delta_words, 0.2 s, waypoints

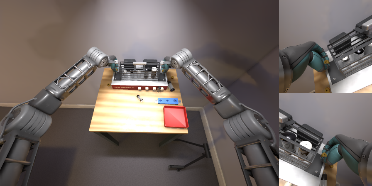R 163 554 505, -10 99 0, 3 0 100, 10, tips 15 35 124, 24 61 125, 6 59 125, -10 42 56. L -158 553 513, 10 99 0, -3 0 -100, 11, tips 15 -35 124, 23 -61 125, 6 -61 125, -10 -43 55. Head 1 59. Camera 648, 0 86 51, 100 0 0

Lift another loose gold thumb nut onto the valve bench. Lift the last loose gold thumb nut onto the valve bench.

R up 15 near 2 close 10t501512496i498493498m499494497r500500500 L left 12 up 5 close 11t501488496i499507498m500506497r500500500 E499500
